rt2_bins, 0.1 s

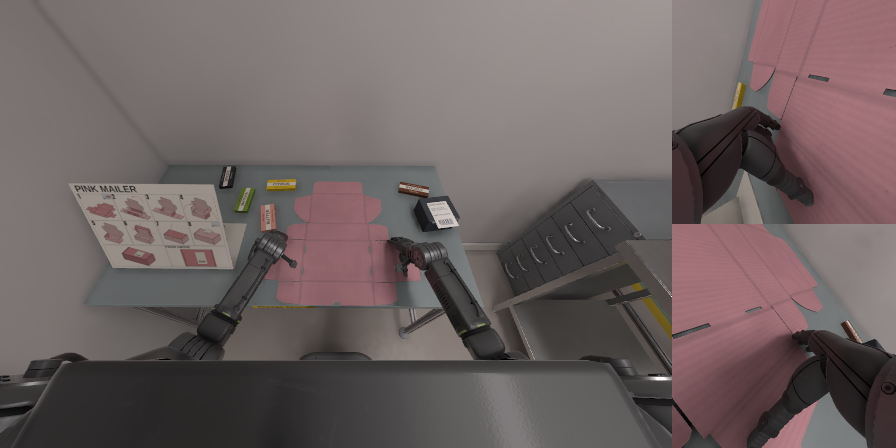R 466 -221 6, -7 -2 -100, 97 24 -8, 81, tips 14 -26 96, 21 112 90, 3 118 95, -13 112 91, -29 99 77. L 499 212 14, -1 39 -92, -96 25 11, 62, tips 13 11 103, 13 -91 103, 5 -36 62, -8 -34 56, -18 -33 50. Base. Head 0 56. Camera 124 0 735, 56 0 -83, 0 -100 0

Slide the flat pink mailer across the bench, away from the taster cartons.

0 123 128 128 128 128 128 0 128 128 128 128 128 128 129 127 128 128 128 128 128 128 128 123 128 128 128 128 128 65 128 128 128 128 129 128 128 128 128 128 128 128 128 128 128 128 128 128 128 128
